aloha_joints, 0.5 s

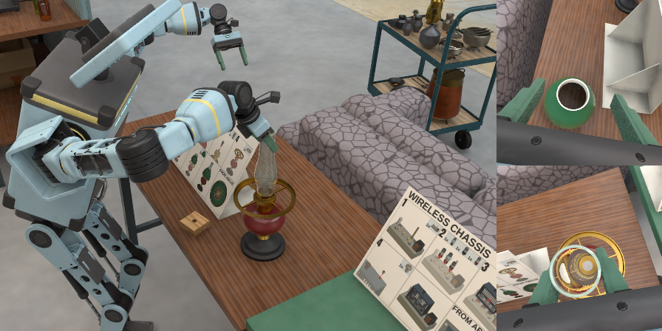R joints 137 30 -100 93 -83 65 32, 581 -76 390, 44 28 -86, 54 -84 0, 43. L joints 114 96 -88 77 133 -84 103, 399 591 294, 39 -60 -70, -84 -54 0, 86. Torso joints 454. Base. Camera 648 -1366 1257, -8 80 -59, 99 11 1
[1.990, 1.684, -1.533, 1.346, 2.318, -1.468, 1.799, 0.78, 2.399, 0.517, -1.749, 1.623, -1.446, 1.139, 0.561, 0.39, 0.454, 0.000, 0.000, 0.000]

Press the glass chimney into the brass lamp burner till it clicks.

[1.990, 1.684, -1.533, 1.346, 2.318, -1.468, 1.799, 0.78, 2.387, 0.528, -1.757, 1.644, -1.465, 1.125, 0.572, 0.27, 0.454, 0.000, 0.000, 0.000]
